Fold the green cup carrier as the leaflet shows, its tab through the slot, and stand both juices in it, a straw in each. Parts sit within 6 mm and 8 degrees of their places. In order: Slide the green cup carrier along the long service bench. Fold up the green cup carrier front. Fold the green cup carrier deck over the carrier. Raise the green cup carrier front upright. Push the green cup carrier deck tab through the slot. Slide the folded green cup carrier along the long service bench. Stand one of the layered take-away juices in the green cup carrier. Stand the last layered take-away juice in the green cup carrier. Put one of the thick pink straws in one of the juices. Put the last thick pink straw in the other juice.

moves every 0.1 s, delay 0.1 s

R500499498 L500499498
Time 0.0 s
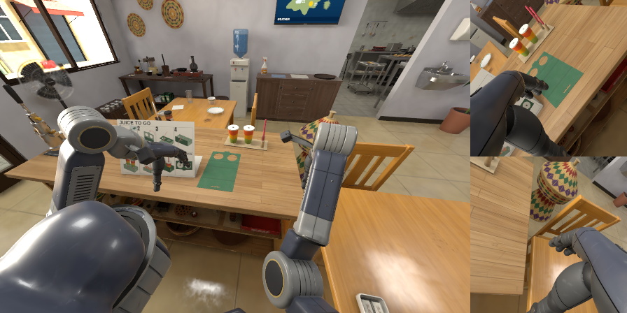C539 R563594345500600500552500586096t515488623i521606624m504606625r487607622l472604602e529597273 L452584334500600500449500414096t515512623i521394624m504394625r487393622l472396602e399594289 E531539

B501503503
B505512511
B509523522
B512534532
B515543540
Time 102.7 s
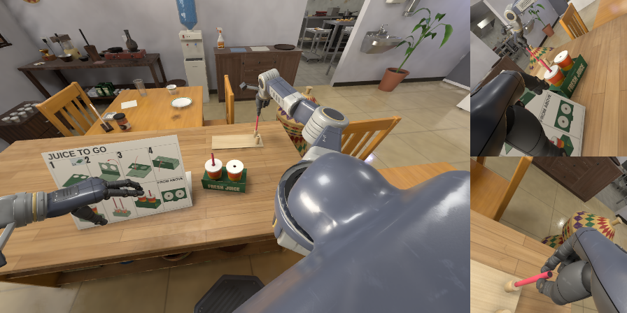C546 R532608439500600500506500600001t515533624i516553626m507544572r490540564l479539558e563563341 L422599300526594522428534439096t515512623i523395624m506394626r490460566l478461559e394603212 E457546

Rm500500497r500500497l501501497
R500497499m500500497r500500497
R500494499m500500497r500500497l500500498
R500490498i502489496m500500497r500500497l500500498
R500486498
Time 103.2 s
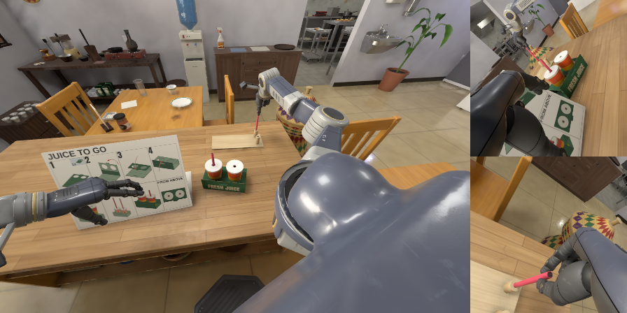C546 R532606439500600500506500600001t515532624i516552626m507544568r490540560l479540554e563562341 L422599300526594522428534439096t515512623i523395624m506394626r490460566l478461559e394603212 E457546

R500480498t502512496m500500497r500501497l500501498e498489501
R499476498e497486502
R500472498m500500497l500501498e495485503
R500473498m500501498r499501499e495486502
R500482498
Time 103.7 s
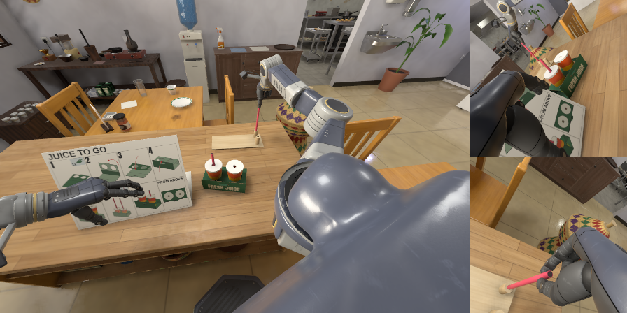C546 R532594439500600500506500600000t515533624i517553626m507544564r490541557l478541552e562555342 L422599300526594522428534439096t515512623i523395624m506394626r490460566l478461559e394603212 E457546

R500493499
Rt501511497r500502499l500501499
hold
R500499498
hold
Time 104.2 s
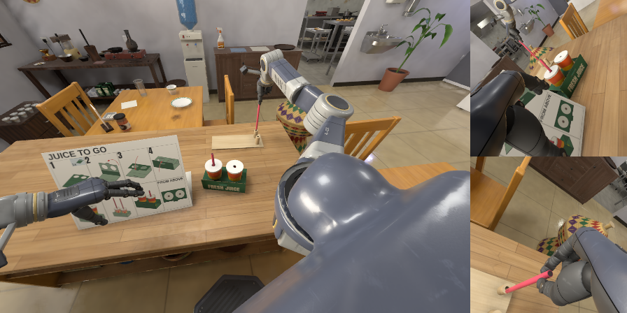C546 R532592439500600500506500600001t515533624i517553626m507545563r490543556l478542551e562554342 L422599300526594522428534439096t515512623i523395624m506394626r490460566l478461559e394603212 E457546

R501498497
hold
hold
hold
R495488485
R489478470500499500500
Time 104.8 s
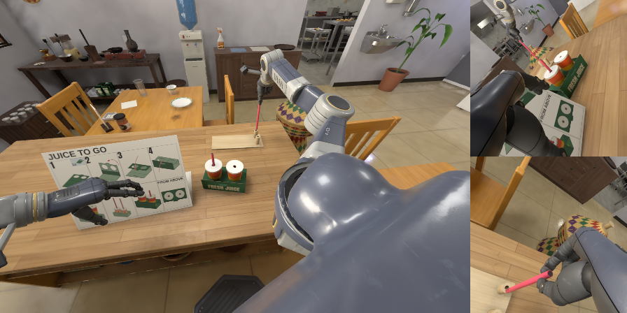C546 R532592438500600500506500600001t515533624i517553626m507545563r490543556l478542550e564554340 L422599300526594522428534439096t515512623i523395624m506394626r490460566l478461559e394603212 E457546

R485481459501498500500
R483489453500497500500e524496485
R482493451499497500500e521495485
R481494451499497500500e517496487
R481495451499497500500e515498488
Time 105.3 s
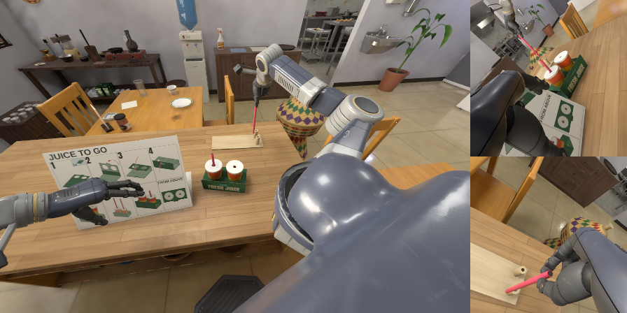C546 R523585415501600501502499600001t515533624i517553626m507545563r490543556l478542550e577551332 L422599301526594522428534439096t515512623i523395624m506394626r490460566l478461559e394603213 E457546

R481493452500497500500e511495490
R481494451e509494491
R481494451499498500500e507494493
R481494451499497501500e504494495
R481494451499497501500e501493497
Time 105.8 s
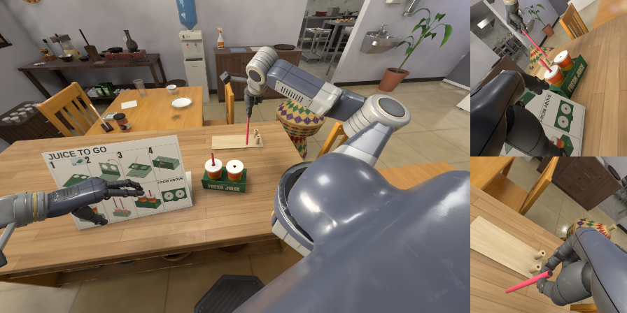C546 R512582389500600501497499600001t515533624i517553626m507545563r490543556l478542550e583548327 L422599301526594522428534439096t515512623i523395624m506394626r490460566l478461559e394603213 E457546

R481494451499497500500e499491499
R481494451499497500500
R481494451499497500500
R483495454499497500500t503511497m500500499
R490496471e493490503
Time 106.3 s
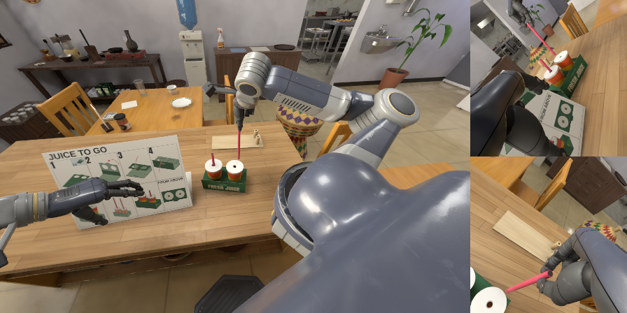C546 R502579363500600501492499600001t515533624i517553626m507545563r490543556l478542550e581544328 L422600301526594522428534439096t515512623i523395624m506394626r490460566l478461559e394603213 E457546

Re497494501
R500499498
hold
hold
hold
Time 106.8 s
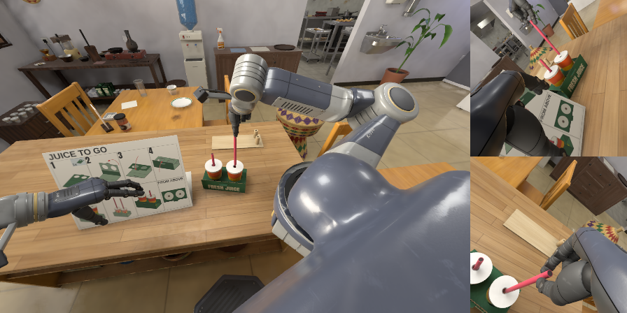C546 R500579359500600500491500600001t516533624i517553626m507545562r490543556l478542550e580543328 L422600301526594522428534439096t515512623i523395624m506394626r490460566l478461559e394603213 E457546

R499501498
R498503499
R499505499
R500507499
R500508499
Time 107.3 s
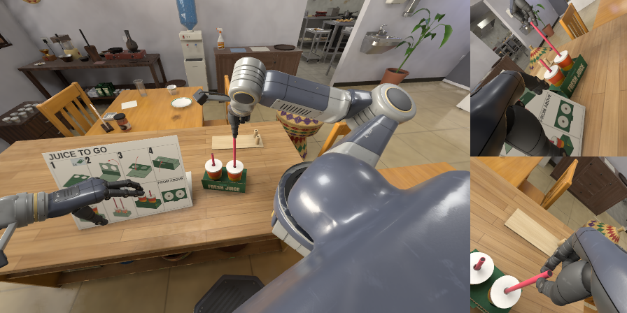C546 R500581359500600500491500600001t516533624i517553626m507545562r490543556l478542550e580544328 L422600301526594522428534439096t515512623i523395624m506394626r490460566l478461559e394603213 E457546

R500508498
R500505498
hold
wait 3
R501499499t501512497
R501500500
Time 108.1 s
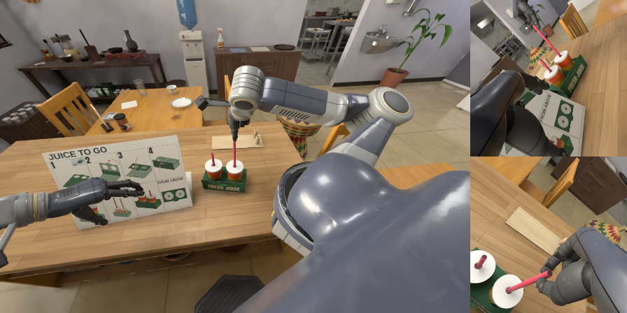C546 R500584359500600500491500600001t516533624i517553626m507545562r490543556l478542550e580545328 L422600301526594522428534439096t515512623i523395624m506394626r490460566l478461559e394603213 E457546

hold
hold
hold
R500510498
R500522497
R501526498e501510500
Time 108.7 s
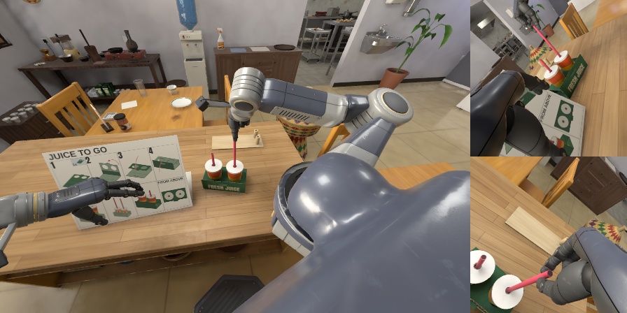C546 R500587359500600500491500600001t515533624i517553626m507545562r490543556l478542550e581548329 L422600301526594522428534439096t515512623i523395624m506394626r490460566l478461559e394603213 E457546

R501525498
R501525497
R500525497
R500525498
R500523497e500508501
